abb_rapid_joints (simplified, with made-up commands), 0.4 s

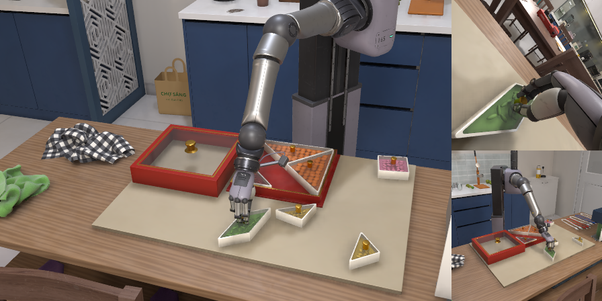R joints 143 75 -34 63 -42 -1 16, 302 -708 54, 5 -7 -100, 54 -83 8, 7, tips 13 28 104, 20 48 105, 5 48 105, -8 36 48. Torso joints 799. Base. Camera 1122 -1307 852, -71 48 -51, 59 81 -6
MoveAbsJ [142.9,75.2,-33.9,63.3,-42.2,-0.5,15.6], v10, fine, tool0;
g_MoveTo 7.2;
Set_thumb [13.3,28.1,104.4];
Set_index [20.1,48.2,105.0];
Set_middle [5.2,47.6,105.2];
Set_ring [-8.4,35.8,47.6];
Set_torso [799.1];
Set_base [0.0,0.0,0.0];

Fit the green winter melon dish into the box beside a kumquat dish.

MoveAbsJ [147.1,66.9,-43.8,70.8,-37.1,1.9,20.1], v100, fine, tool0;
g_MoveTo 0.0;
Set_thumb [13.2,36.9,101.5];
Set_index [19.2,44.2,103.9];
Set_middle [4.9,42.7,103.1];
Set_ring [-8.4,36.0,47.2];
Set_base [0.0,-0.1,0.0];
